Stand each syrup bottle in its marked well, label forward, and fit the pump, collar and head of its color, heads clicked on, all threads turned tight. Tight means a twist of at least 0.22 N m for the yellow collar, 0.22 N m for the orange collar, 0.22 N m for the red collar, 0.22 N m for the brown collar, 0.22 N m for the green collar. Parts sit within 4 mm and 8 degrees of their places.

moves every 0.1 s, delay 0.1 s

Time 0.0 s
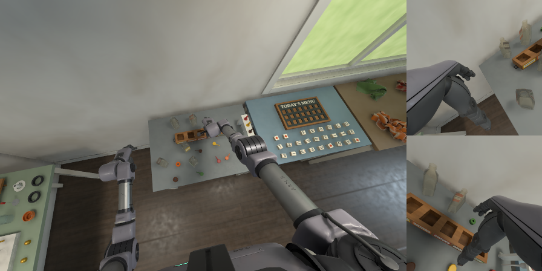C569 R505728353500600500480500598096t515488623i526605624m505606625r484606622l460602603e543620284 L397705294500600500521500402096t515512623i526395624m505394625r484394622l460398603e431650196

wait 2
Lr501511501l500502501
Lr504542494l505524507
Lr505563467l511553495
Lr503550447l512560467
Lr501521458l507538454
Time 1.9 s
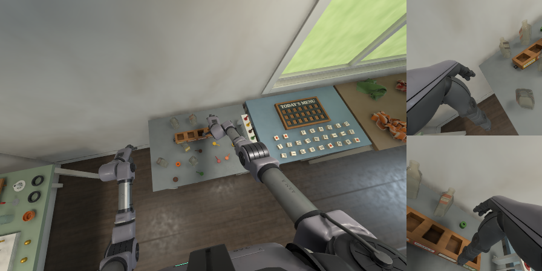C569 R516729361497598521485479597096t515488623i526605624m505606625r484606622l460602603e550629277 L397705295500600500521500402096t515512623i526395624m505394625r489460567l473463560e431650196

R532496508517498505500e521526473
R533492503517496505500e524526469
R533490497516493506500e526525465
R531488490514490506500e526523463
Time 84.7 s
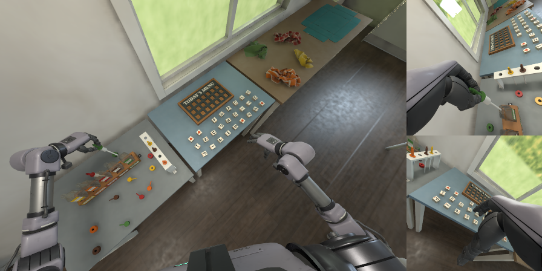C569 R573673298500600500440500580096t515488623i526605624m505606625r484606622l460602603e623625206 L370662297502600506469506405003t515465624i521444626m505449625r488457556l472460551e389621197

L500524500
L500529500
L500534500
L500539500
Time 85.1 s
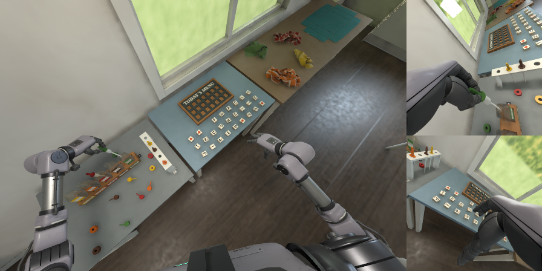C569 R573673298500600500440500580096t515488623i526605624m505606625r484606622l460602603e623625206 L371673297503600506469507405003t515465624i521444626m505449625r488457556l472460551e393626199

L500541500
L500541500
L500539500t502489496i499509496
L500537500t502487496i499510496m500502499
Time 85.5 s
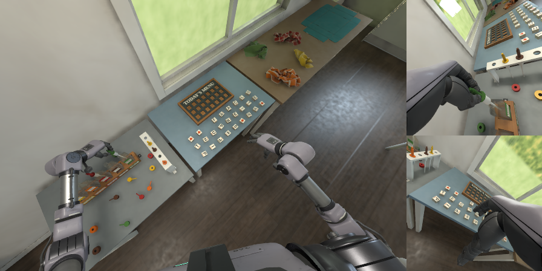C569 R573673298500600500440500580096t515488623i526605624m505606625r484606622l460602603e623625206 L370690297503600506468507405003t515465624i521444626m505449625r488457556l472460551e400631204

L500531500
L500526500
L500519500i499511496
L500513500t502492498i499509497m500500499
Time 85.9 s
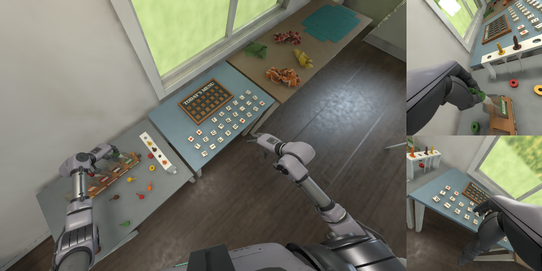C569 R573673298500600500440500580096t515488623i526605624m505606625r484606622l460602603e623625206 L370701297503600506468507405003t515464624i521444626m505449625r488457556l472460551e403633208

L500507500
hold
Lt502490497m500501500
Lt502489496i499510496
Lt501491497i499508497
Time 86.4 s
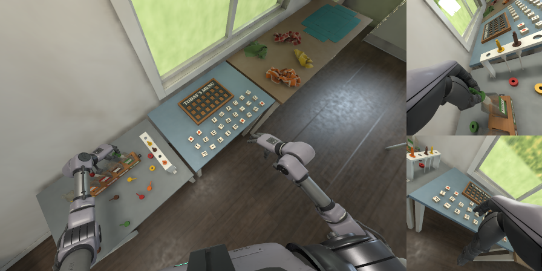C568 R573673298500600500440500580096t515488623i526605624m505606625r484606622l460602603e623625206 L370703297502600506468507405003t515464624i521444626m505449625r488457556l472460551e404633209

L501501499500499500500t500497499i500503499
Lt500501500i500499500m500500499
L500500499m500499500
Lt500501500i500499500m500498500
L500499500t500501500i500499500m500498500
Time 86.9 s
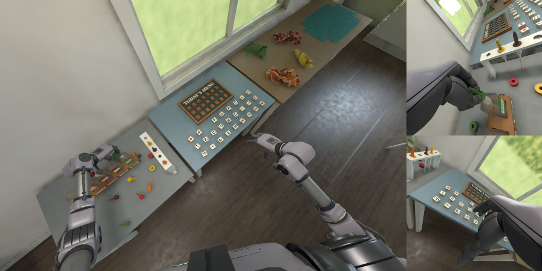C569 R573673298500600500440500580096t515488623i526605624m505606625r484606622l460602603e623625206 L371703297502600506469507405006t515466624i521442626m505448624r488457556l472460551e404634209

L500497500t500503500i500497500m500496500
L500493500t500507500i501492499m500490500r500501503l500501502
L500486500500501500500t500509500i501490499m500487500r500502506l500502505
L500472500t500510501i501490500m500487501r500502508l501502506
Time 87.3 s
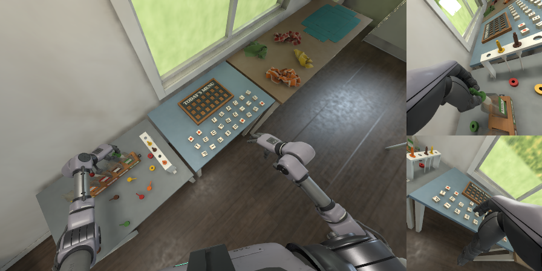C569 R573673298500600500440500580096t515488623i526605624m505606625r484606622l460602603e623625206 L371701297502600506469507405017t515471624i522437625m505441624r488458557l472461552e403633207

L504461501500502500500t500506500l500501505
L521463504499507500500t500502500i500498500r500501504l500500503
L543476508498512500500t500499500r500500502l500500502
L559490512498515501500m500499500
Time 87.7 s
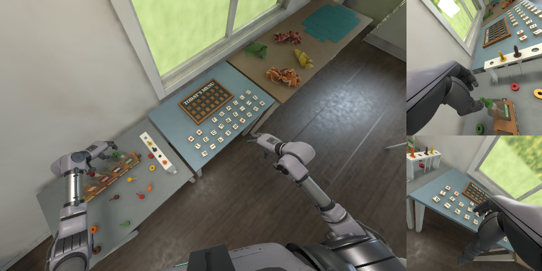C569 R573673298500600500440500580096t515488623i526605624m505606625r484606622l460602603e623625206 L376687298502600505462506407033t515478624i523430625m505430625r489460565l473462558e402633203

L564499513498517501500r500500501
L567504513498518501500
L568507514498518501500
L565514513498517501500
